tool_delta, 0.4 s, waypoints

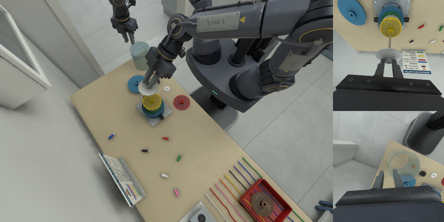R -207 594 652, 0 100 0, 92 0 -39, 26. L -85 504 332, -54 77 -34, 54 0 -84, 21. Base. Camera 746, -3 92 39, 100 3 0

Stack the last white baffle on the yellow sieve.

R500500500 L507500509500500500479 B500500500
